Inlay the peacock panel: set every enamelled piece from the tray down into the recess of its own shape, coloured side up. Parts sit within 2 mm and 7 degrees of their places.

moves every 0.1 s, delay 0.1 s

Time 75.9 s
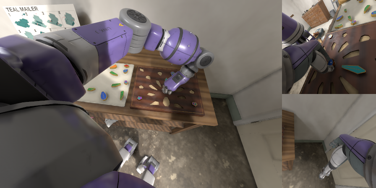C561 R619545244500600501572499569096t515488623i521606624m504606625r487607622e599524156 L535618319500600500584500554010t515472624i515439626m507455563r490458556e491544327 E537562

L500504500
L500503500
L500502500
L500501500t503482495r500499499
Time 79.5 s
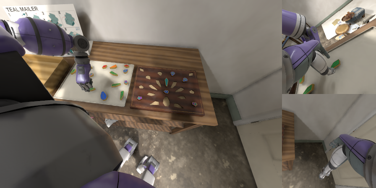C561 R619545244500600501572499569096t515488623i521606624m504606625r487607622e599524156 L421619325500600499500501600026t515481625i515425626m506456574r490460566e393528303 E537562

L499502500
hold
hold
hold
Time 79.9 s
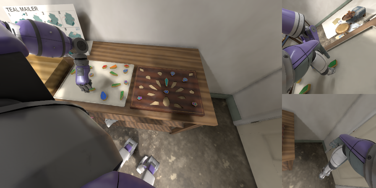C561 R619545244500600501572499569096t515488623i521606624m504606625r487607622e599524156 L420621325500600500500500600026t515481625i515425626m506456574r490460566e393528303 E537562

L500501500t500494500i500507500
L500504499
L500506499t500495500i500508500
L500506500t500495500i500508500
L500505500t500495500i500508500
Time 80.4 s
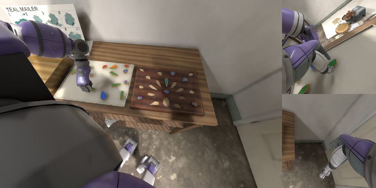C561 R619545244500600501572499569096t515488623i521606624m504606625r487607622e599524156 L420623325500600500500500600016t515475625i515433626m506456574r490460566e393528303 E537562

L501506500t500495499i501508499
L501505500t500495499i501508499
L500504500t499496500i500502500
L500503501t499499500i500504499
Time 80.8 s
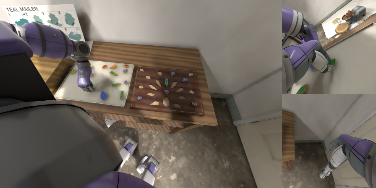C561 R619545244500600501572499569096t515488623i521606624m504606625r487607622e599524156 L420625325500600500500500600007t515470624i516440626m506456574r490460566e394529305 E537562

Lt501492498i502511496m500500498r500500499
L500501500t502486495i503518493m500500497r500500497
Lt502483494i503519492m500500497
Lt502482494i503518493m500500497r500500497
Lm500500497r500500497
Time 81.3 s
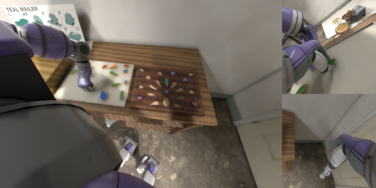C561 R619545244500600501572499569096t515488623i521606624m504606625r487607622e599524156 L420625325500600500500500600006t515470624i516442625m507456571r490459563e394529305 E537562

Lm500500497
Lm500500497r500500497
hold
L500497500m500500497r500499497
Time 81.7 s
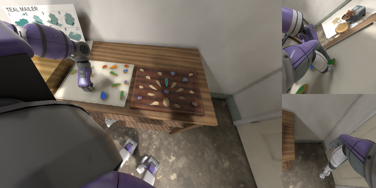C561 R619545244500600501572499569096t515488623i521606624m504606625r487607622e599524156 L420625325500600500500500600006t515470624i516442625m507456568r490459560e394529305 E537562

L500489500
L503481500m500500497r500499498
L511477499500501500500
L522477497499502500500
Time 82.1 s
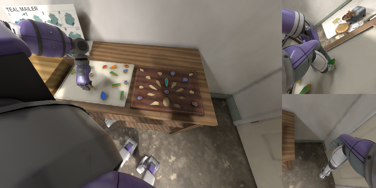C561 R619545244500600501572499569096t515488623i521606624m504606625r487607622e599524156 L421620325500600500500500600006t515470624i516442625m507456564r490458557e393528303 E537562

L536482496499503500500m500499499r500499499
L547487495500503500500
L554492494500504500500
L559496493500504500500
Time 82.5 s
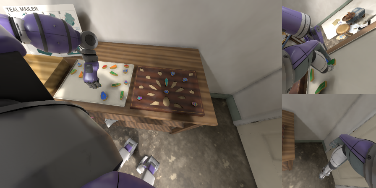C561 R619545244500600500572499569096t515488623i521606624m504606625r487607622e599524156 L435613324500600500503500600006t515470624i516442625m507455563r490457556e395528305 E537562

L561499492500504500500
L559500492500504499500
L560500492499505499500e540511531
L559499493499505500500e545509530
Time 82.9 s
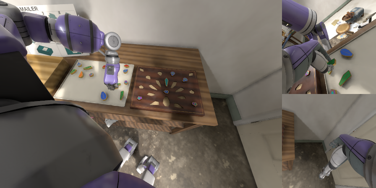C561 R619545244500600500572499569096t515488623i521606624m504606625r487607622e599524156 L463612320500600500511500599006t515470624i516442625m507455563r490457555e407534318 E537562

L560499493500504500500e548509527
L561500493500504499500t503482494e551510523
L560500493500504499500e553510519
L558501493500504499500e555509515
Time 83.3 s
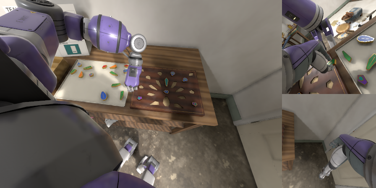C561 R619545244500600500572499569096t515488623i521606624m504606625r487607622e599524156 L485612318499600500517500599006t515470624i516442625m507455563r490457555e427538330 E537562

L551505493500504499500
L541507494500503499500
L531509496500502500500
L519509498501502500500
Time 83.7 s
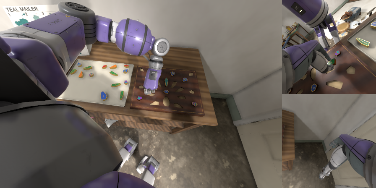C561 R619545244500600500572499569096t515488623i521606624m504606625r487607622e599524156 L509614315500600499522501597006t516469624i516442625m507455563r490457555e449542335 E537562

L510507499
L504504500500500499500
L501502500
L500501500
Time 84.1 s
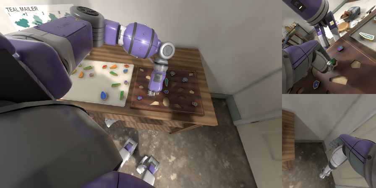C561 R619545244500600501572499569096t515488623i521606624m504606625r487607622e599524156 L513617315500600500524500597006t516469624i516442625m507455563r490457555e455544335 E537562

hold
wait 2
L499501500500501500500
L499502500
L500504500500501500500
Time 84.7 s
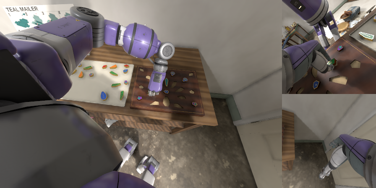C561 R619545244500600501572499569096t515488623i521606624m504606625r487607622e599524156 L513617315500600500524500597006t516469624i516442625m507455563r490457555e455545335 E537562

L500504500
L500503500
L500502500
L500502500
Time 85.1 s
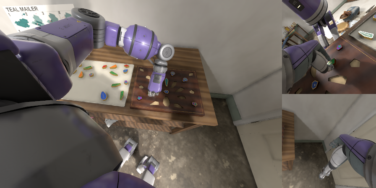C561 R619545244500600501572499569096t515488623i521606624m504606625r487607622e599524156 L513619315500600500525500597006t516469624i516442625m507455563r490457555e455546335 E537562

hold
hold
hold
L500500500t502489497i501511496
Lt500498500i500502500
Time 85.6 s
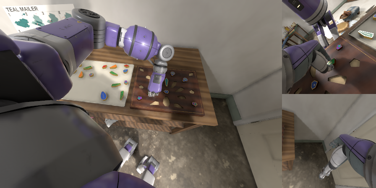C561 R619545244500600501572499569096t515488623i521606624m504606625r487607622e599524156 L513619315500600500525500597006t516469624i516442625m507455563r490457555e455546335 E537562

Lt500501500i500499500
L500498500t500501500i500499500
L500493500t500501499i500498499
L499488500t500502500i500498500
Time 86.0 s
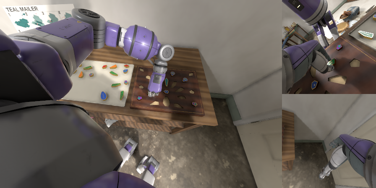C561 R619545244500600500572499569096t515488623i521606624m504606625r487607622e599524156 L513619315500600500525500597009t516472624i516440626m507455563r490457555e455546335 E537562

L493487502500498500500t500507500i500490500m500501503r500501503
L485490506500496500500t500511500i500486500r500502506
L474493510500494500500t500508500i499489500m500501507r500503507e471490499
L464495513500492500500t500503500m500501507r500501506e462489497
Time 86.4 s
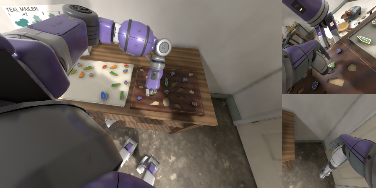C561 R619545244500600501572499569096t515488623i521606624m504606625r487607622e599524156 L510614316500600500522500598019t516478624i516431625m507456565r490459558e451543335 E537562

L457496515500489500500m500500506r500500504e454490493
L452498516500488501500m499500504r500500503e450493488
L450499517500488500500e452491485
L451501517500488500500r500500501
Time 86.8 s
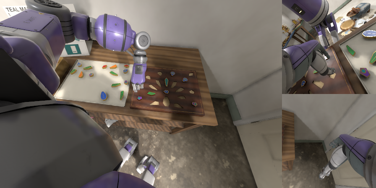C561 R619545244500600501572499569096t515488623i521606624m504606625r487607622e599524156 L490613323500600500505500600025t515481624i515425626m506456573r490460565e432539332 E537562

L452500517500488500500m500500501
L451501517500488501500
L457506515500490501500
L463512513500491500500
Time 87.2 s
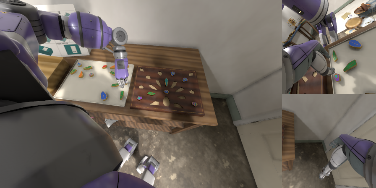C561 R619545244500600501572499569096t515488623i521606624m504606625r487607622e599524156 L471613329500600500490500599025t515481624i515425626m506457574r490460566e414535323 E537562

L472516510500493500500
L480517508500495501500
L489513504
L496507502500499500500
